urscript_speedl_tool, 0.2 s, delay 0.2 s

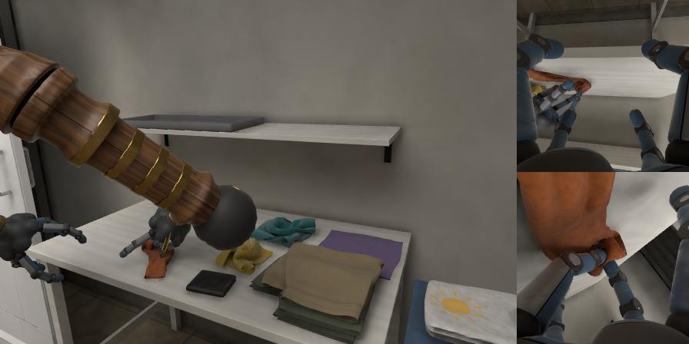R -359 504 1067, -57 65 50, -49 -76 43, 1, tips 0 -8 180, 115 0 177, 0 13 181, -116 0 177. L -597 467 921, 45 71 54, -84 54 0, 140, tips 0 80 179, 80 0 179, 0 -80 179, -80 0 179. Base. Camera 545, -1 25 97, 100 3 0

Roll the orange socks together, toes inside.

speedl(in_tool([0.000, -0.004, -0.001, 0.00, 0.00, 0.00]), a=5) # right
rq_move(255) # right
set_thumb([0.000, 0.000, 0.000]) # right
set_index([0.000, 0.000, 0.000]) # right
set_middle([0.000, 0.000, 0.000]) # right
set_ring([0.000, 0.000, 0.000]) # right
speedl(in_tool([0.000, 0.000, 0.000, 0.00, 0.00, 0.00]), a=5) # left
rq_move(72) # left
set_thumb([0.000, 0.000, 0.000]) # left
set_index([0.000, 0.000, 0.000]) # left
set_middle([0.000, 0.000, 0.000]) # left
set_ring([0.000, 0.000, 0.000]) # left
set_base([0.000, 0.000, 0.00])
